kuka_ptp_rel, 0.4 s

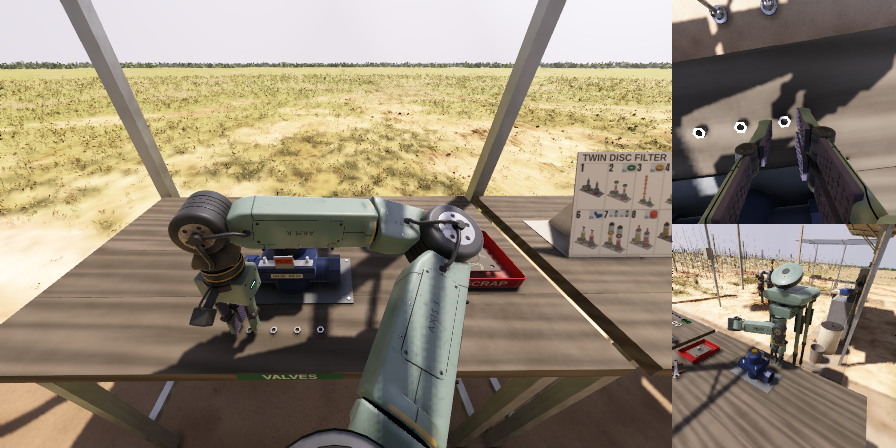R joints 35 102 -69 131 -67 97 -72, 503 180 40, 0 0 -100, 15 99 0, 24. Torso joints 558. Base. Camera 244 -1 464, 81 -1 -58, -1 -100 0

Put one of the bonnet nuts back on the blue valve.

PTP_REL {A1 1.12, A2 2.68, A3 -1.78, A4 0.32, A5 0.69, A6 -3.27, A7 16.49}
